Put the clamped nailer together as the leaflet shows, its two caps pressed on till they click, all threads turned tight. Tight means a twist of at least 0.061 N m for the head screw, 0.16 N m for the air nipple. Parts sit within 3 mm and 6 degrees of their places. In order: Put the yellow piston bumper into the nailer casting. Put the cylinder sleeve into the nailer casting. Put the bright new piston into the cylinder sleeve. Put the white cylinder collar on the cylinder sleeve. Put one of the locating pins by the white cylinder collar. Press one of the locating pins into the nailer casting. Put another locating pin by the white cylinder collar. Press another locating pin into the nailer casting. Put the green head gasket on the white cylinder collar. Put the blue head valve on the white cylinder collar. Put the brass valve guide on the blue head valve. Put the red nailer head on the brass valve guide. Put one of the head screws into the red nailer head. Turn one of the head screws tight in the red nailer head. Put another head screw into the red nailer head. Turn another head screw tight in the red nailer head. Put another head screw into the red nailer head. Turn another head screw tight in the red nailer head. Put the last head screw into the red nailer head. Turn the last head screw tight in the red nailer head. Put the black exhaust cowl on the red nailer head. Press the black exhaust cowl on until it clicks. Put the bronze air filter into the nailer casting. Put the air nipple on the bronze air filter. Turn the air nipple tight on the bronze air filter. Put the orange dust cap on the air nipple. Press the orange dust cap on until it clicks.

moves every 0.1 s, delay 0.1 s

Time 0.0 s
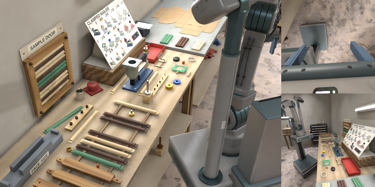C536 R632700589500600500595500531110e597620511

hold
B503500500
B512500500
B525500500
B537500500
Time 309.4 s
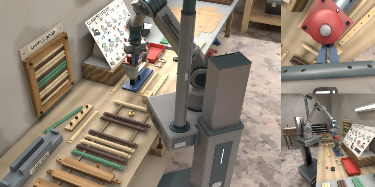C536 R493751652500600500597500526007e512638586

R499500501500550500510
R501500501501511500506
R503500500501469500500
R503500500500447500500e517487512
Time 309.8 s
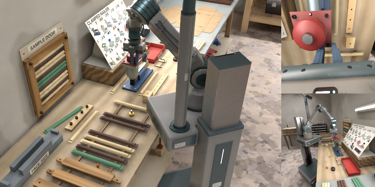C536 R492751652500600500595500469017e506642581

R502500500500443499500
R501500501500443499500
R502499501500443500500
R503499502500443500500e518491514
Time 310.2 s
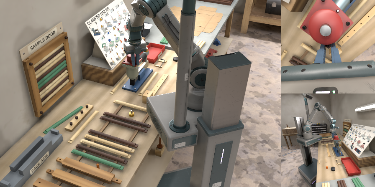C536 R493751652500600500589500545013e514637587

R501500501500450500487
R500500500500488500500
R500500499500531500500e490504492
R499500499500554500500
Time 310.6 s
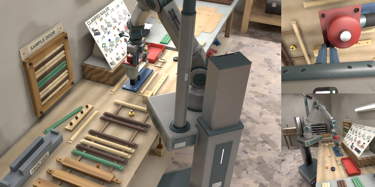C536 R493751652500600500550500587007e519634592

R499500499500558500500
R499500500500558500500e480512484
R499500500500558500500
R499500501500558500500
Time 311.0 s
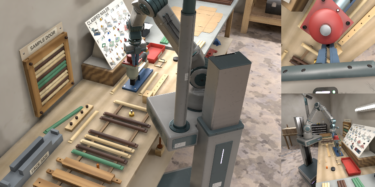C536 R493751652500600500597500526007e512638586

R499500501500550500510e480515486
R501500501500512499505
R503500500501470499500
R503499501500447500500
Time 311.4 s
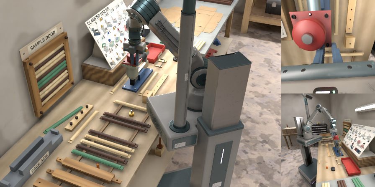C536 R492751652500600500595500469013e506642581

R503499500500443500500e520487515
R502500501500443500500
R502500500500442500500
R502499502500442500500e516492514
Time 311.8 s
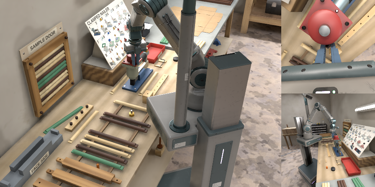C536 R493751652500600500589500545012e514637587

R501499502500450500488
R499500500500488500500
R500500500500529500500
R499500499500550500500e484508487
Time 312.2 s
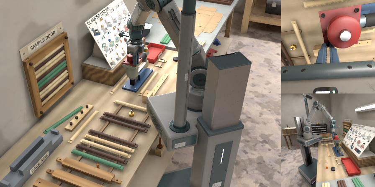C536 R494751652500600500549500587007e519634592

R499500499500554500500
R499500500500554500500
R499500500500554500500e480512485
R499500501500555500500
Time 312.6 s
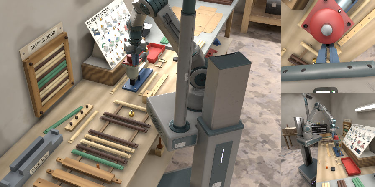C536 R493751652500600500595500531007e513637586

R499500501501551499500
R500500501500533499500
R501500500500513500500
hold
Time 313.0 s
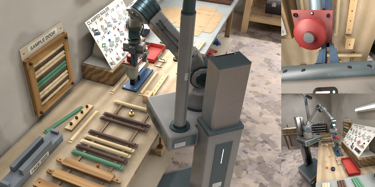C536 R492751652500600500594500466006e506642581

hold
R502501500500478500510
R503501500500456500506e514490510
R503500500500446500500
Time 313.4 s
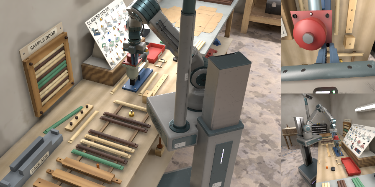C536 R492751652500600500597500474016e507641582

R502499500500446499500
R502499501500446500500
R502500502500446500500e516491513
R502500501500446500500
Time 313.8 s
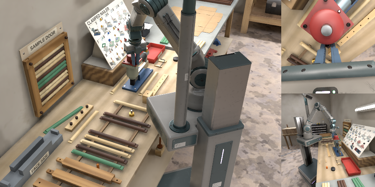C536 R493751652500600500587500549012e515636588

R501500500500454500488
R500499501500490500500
R500500500500530500500e490505491
R499500499500551500500
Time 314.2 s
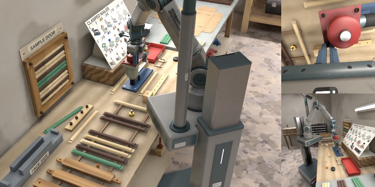C536 R494751652500600500549500587007e519634592

R499500499500553500500
R499500500500535500500
hold
hold
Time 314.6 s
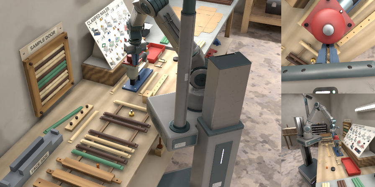C536 R493751652500600500591500542006e514637587

hold
R501500501500501500510
R501500501500501500506
hold
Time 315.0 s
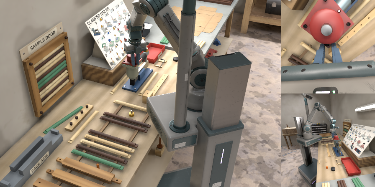C536 R493751652500600500592500539016e514637587

hold
R500497500
R500491500
R503482504500499500524e507494495
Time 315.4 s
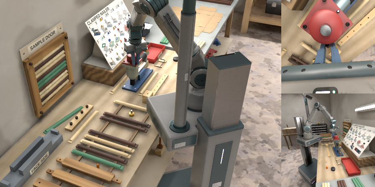C536 R493750652500600500592500539012e514637587

R509471512500497500500e512491497
R517468522500495500536
R524473532500492500500
R529484539500490500500
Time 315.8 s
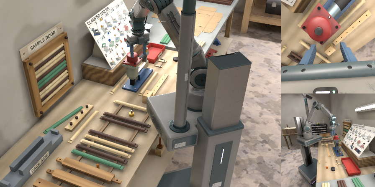C536 R498739658500600500590500544060e519634587

R532495542500490500500
R532504542500490500500
R531511542500490500500e496513535
R530518541501490500500e495516537
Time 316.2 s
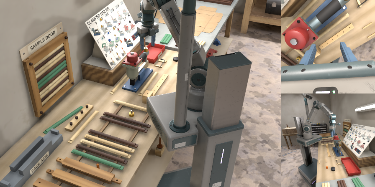C536 R511737676500600500582501557060e522634599

R530523539501490500500e497517539
R530525537500490500500
R529525537500490500500
R528526538501491500500
